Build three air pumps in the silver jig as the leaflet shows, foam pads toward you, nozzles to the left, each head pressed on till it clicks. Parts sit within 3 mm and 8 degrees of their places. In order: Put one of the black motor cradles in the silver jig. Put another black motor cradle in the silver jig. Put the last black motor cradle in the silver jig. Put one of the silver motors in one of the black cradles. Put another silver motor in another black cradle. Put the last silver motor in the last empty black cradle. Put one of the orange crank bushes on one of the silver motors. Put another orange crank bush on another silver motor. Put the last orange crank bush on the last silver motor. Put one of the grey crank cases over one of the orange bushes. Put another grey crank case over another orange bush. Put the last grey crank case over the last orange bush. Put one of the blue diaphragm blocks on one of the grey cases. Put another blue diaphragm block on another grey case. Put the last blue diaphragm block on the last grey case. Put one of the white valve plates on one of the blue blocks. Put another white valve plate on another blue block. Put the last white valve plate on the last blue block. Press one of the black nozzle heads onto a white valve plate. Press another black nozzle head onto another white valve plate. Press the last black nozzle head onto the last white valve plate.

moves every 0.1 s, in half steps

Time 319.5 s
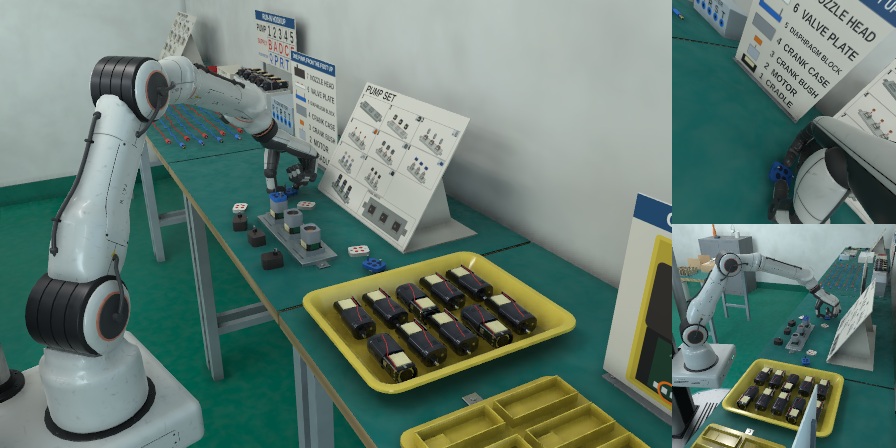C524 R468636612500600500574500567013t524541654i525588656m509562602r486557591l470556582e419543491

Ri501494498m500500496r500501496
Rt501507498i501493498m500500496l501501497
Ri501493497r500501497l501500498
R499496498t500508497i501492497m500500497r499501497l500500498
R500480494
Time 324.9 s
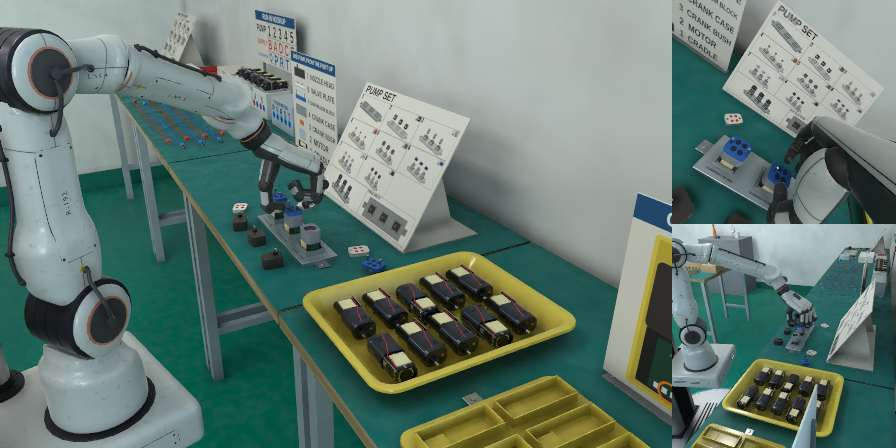C524 R476621548499600501591501541020t524537654i524596656m509562605r486557594l470555585e404526441

R503462497t499499500i499501500
R515456486500496500500
R531464474500492500500t500499500
R551482454500488500500
R565500442500482500500
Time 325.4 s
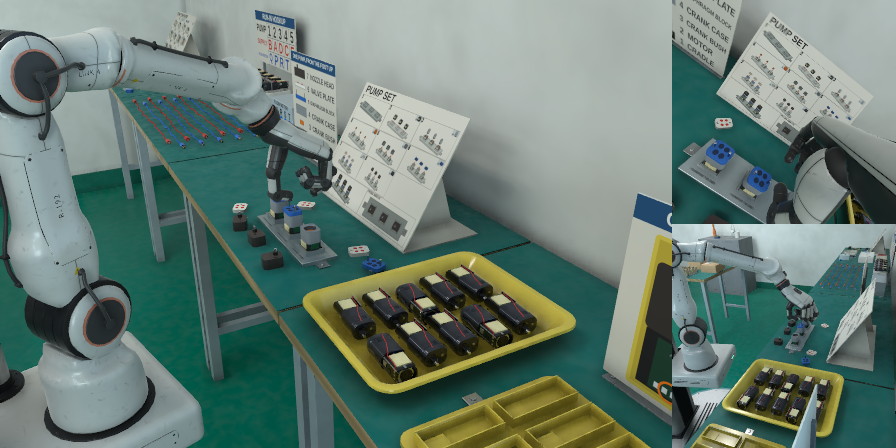C524 R483613543499600501588500547022t524536654i524597656m509562605r486557594l470555585e401526438

R572512433500480500500
R574518432501482498500
R573520434501482496500
R569520437499482498500
R563520441499484498500
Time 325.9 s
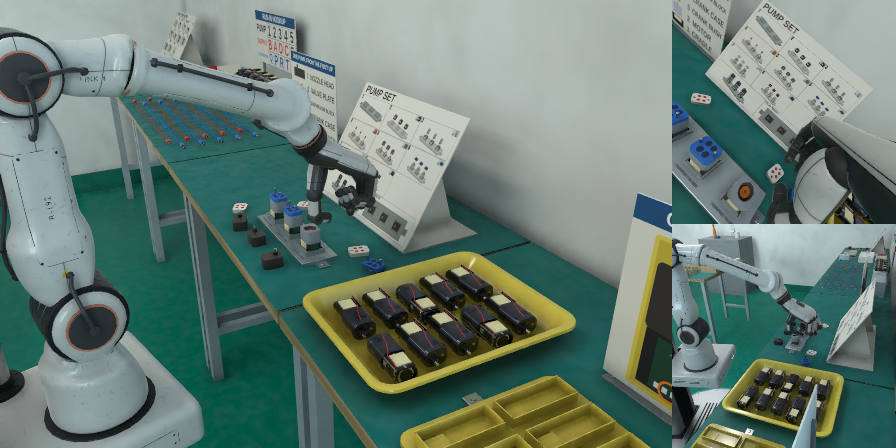C524 R502618525499600501578501562022t524536654i524597656m509562605r486557594l470555585e402526440

R562520443499484498500
R560518445499484498500
R554518449501486498500
R544516457501488498500
R535512466499490498500
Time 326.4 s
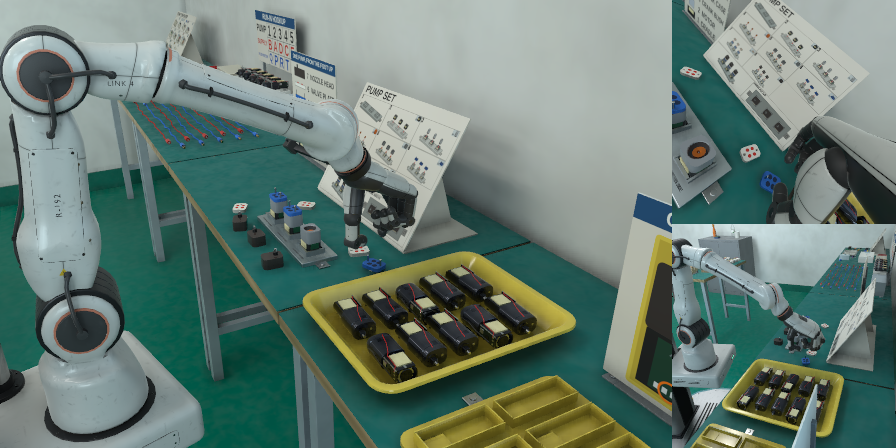C524 R518623512499600501568500573022t524536654i524597656m509562605r486557594l470555585e410526444

R518512482
R506516493
R500512500
R498508499
hold
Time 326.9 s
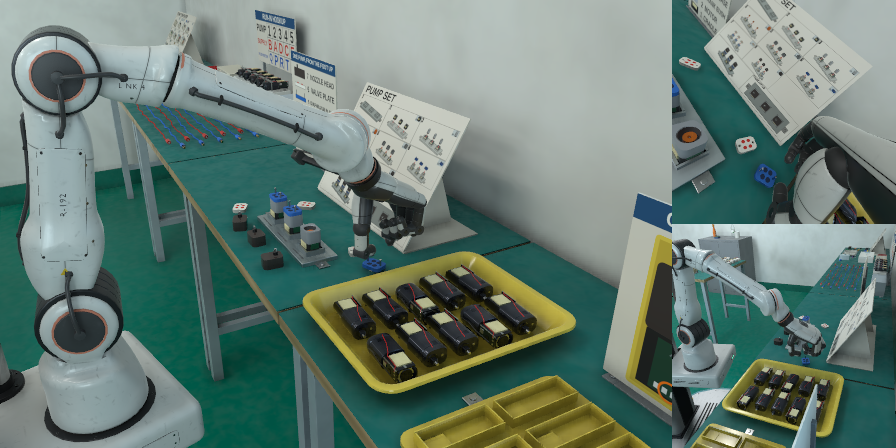C524 R521626509500600500567500575022t524536654i524597656m509562605r486557594l470555585e413527445

hold
hold
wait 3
R498500501
hold
R500498500
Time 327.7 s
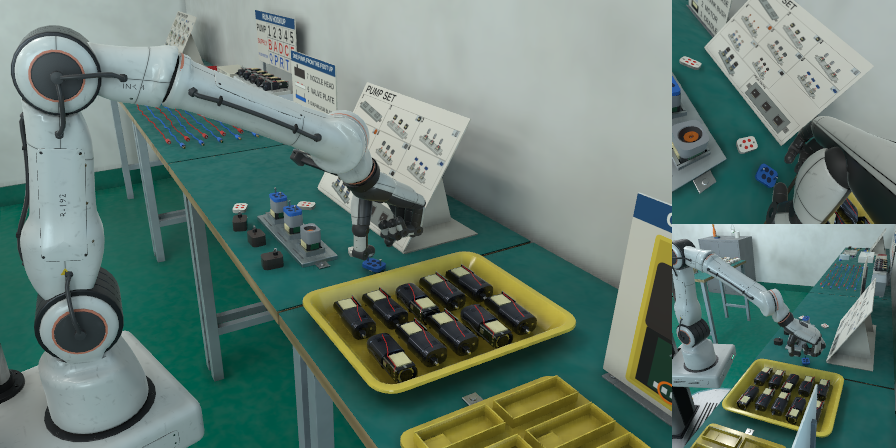C524 R520627510500600500567500575022t524536654i524597656m509562605r486557594l470555585e413527445

R501498498
R498500499
R492508506500498500500
R485516514
R488530513
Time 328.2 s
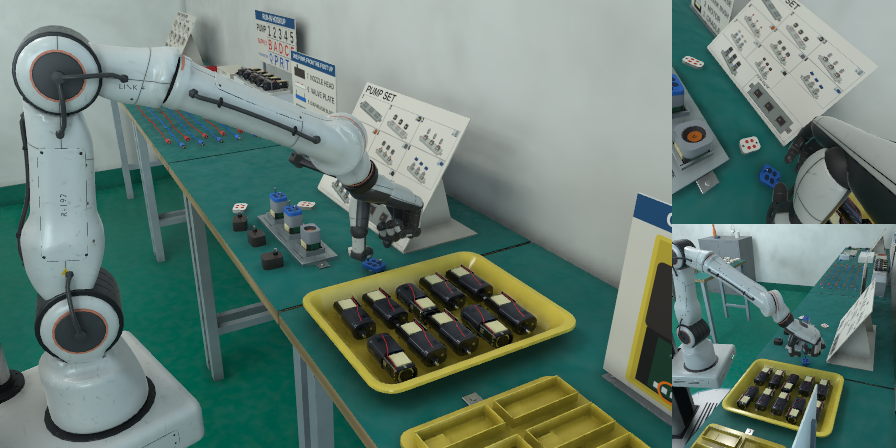C524 R519629511500600500566500575022t524536654i524597656m509562605r486557594l470555585e413527445

R492540506
R496534501
R498520499
R498510499
hold
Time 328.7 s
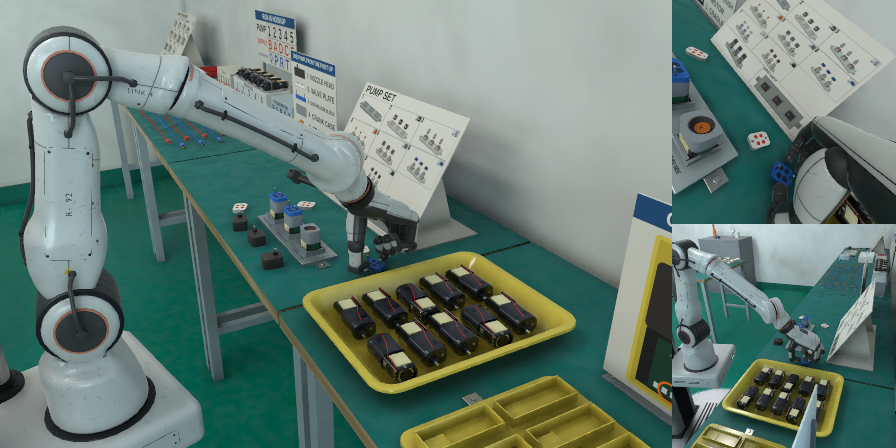C524 R518636512500600500566500575022t524536654i524597656m509562605r486557594l470555585e415527446

hold
Rt500503500i500498500
Rt501506500i501495500
hold
Rt500503500i500495500
Ri500495500
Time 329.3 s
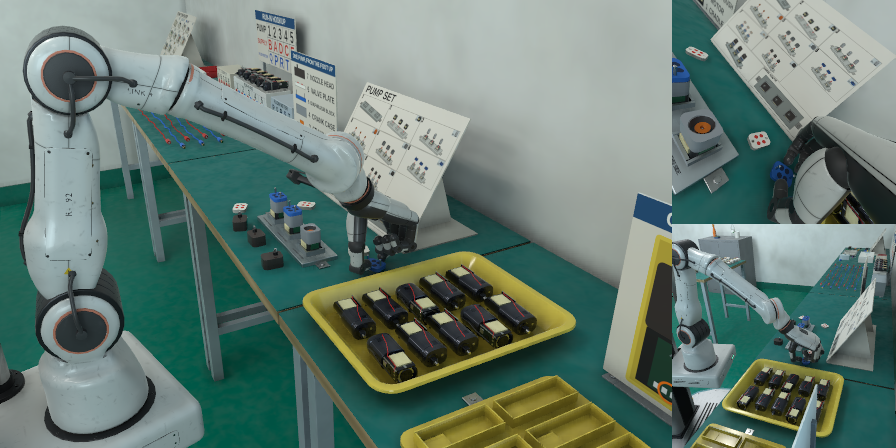C524 R518636512500600500566500575014t525542654i525592657m509562605r486557594l470555585e415527446

Ri501495500
Rt500502500i500499500
Rt500502499i500497498m500500499r500500499l500500499
Ri500497498m500500497r500501497l500501497
Rt501503498i501495498m500500496r500500496
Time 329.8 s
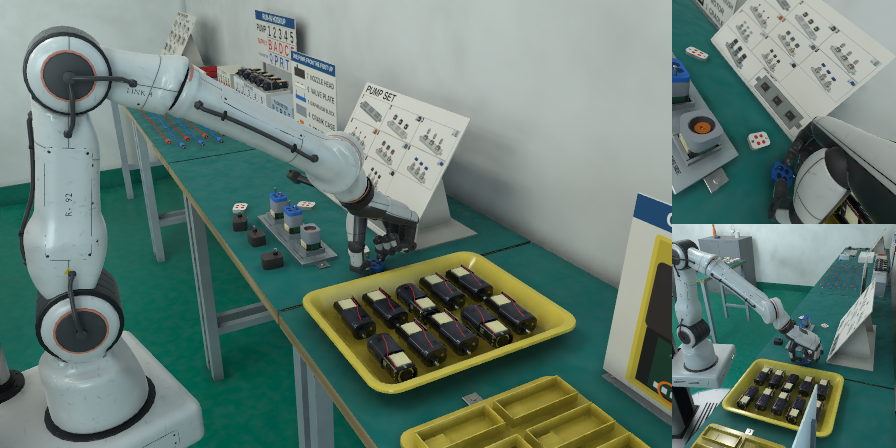C524 R518636512500600500566500575012t524542654i525589656m509562604r486557593l470555584e415527446

Rt501504499m500500496r500500496l501501497
Rt501505498i501495498m500500496r500500496l501501497
Rt500506498i501494498m500500496r500501496l500501497
R500496500t500507498m500501496r500501497l500501497
R498482499i501493498m500501497r500501497
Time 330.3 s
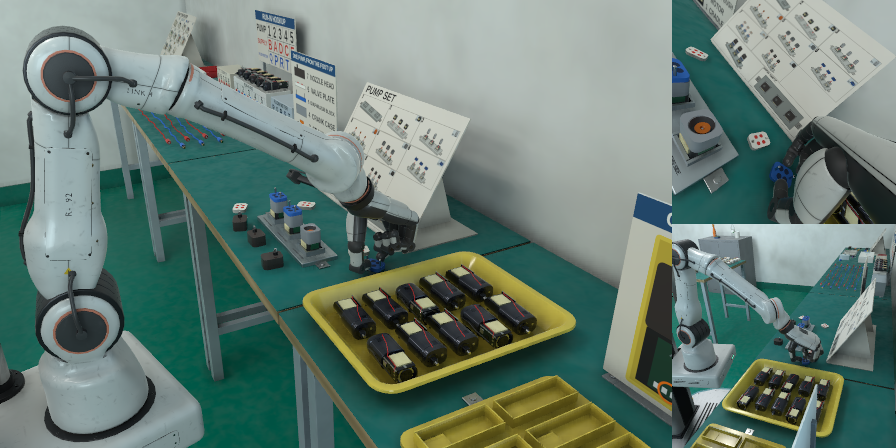C524 R518636512500600500566500575012t525542655i525589657m509562597r486558587l469557578e415527446

R495464503t501508497i501492497m500501497r500501497l500500498
R480446511500508500500t501509497i501491497l500500498
R461438520502514501500t501510496m500500498r499501498
R451444525502518501500t501511496i502490496m500500498r499501498l501501498
R446456528499520502500
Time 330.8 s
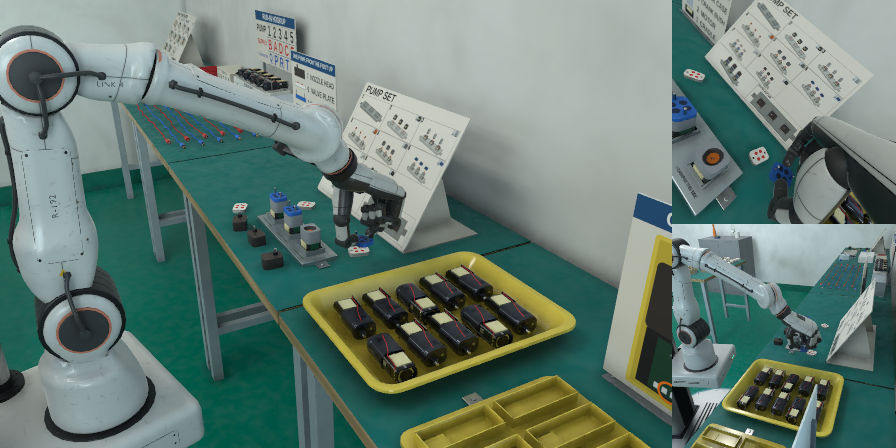C524 R511623516500600501573499569013t525542655i525589657m509563593r485559583l469558575e405526442

R445466530499520502500t501512496i502489495m500501498r500501498l500501498
R445470530499520502500
R446478528499520502500t501512495i502488494m500501498r500502498l500501498
R446484528500520500500
R446492528499518502500
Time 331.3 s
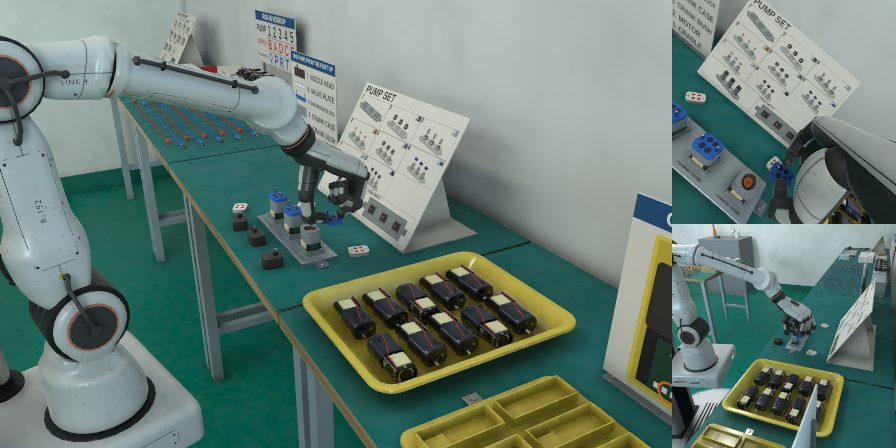C524 R496616524500600501585499553013t525542655i525589657m509564590r486561580l469560573e396527434

R448498527499516502500
R460502522499514502500
R471502514501510502500
R483508508501506502500
R493514502m500500499r500500499
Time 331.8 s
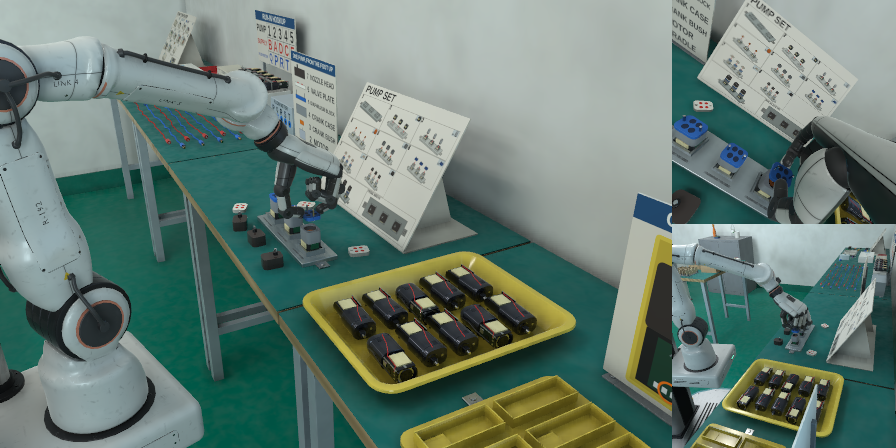C524 R486616529500600502591499542013t525542655i525589657m509564590r486561580l469560573e396527432

R500514500
R501510498
hold
hold
hold
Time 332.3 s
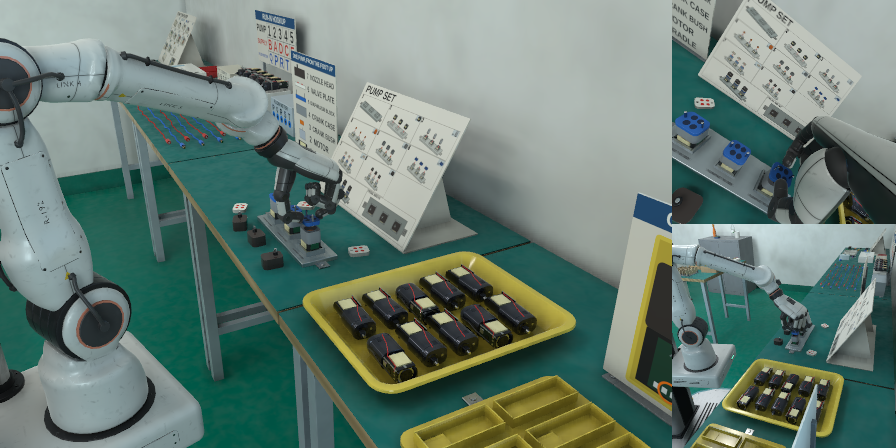C524 R486619529499600502591500542013t525542655i525589657m509564589r486561580l469560572e396527432

R502500494504500501500
R500502492508502502500
R500504494
R499506496
R501510498
